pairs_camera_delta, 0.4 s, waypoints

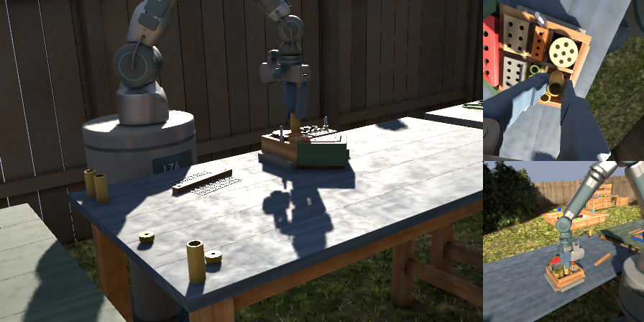R 152 -139 1581, 4 95 30, -55 -22 80, 27. Base. Camera 1191, -5 -96 -28

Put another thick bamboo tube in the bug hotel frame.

position x=+3 y=+8 z=-3 rotation rx=+0.0 ry=+0.0 rz=-0.1 grip=-27 | base forward=+0 left=+0 turn_left=+0.0
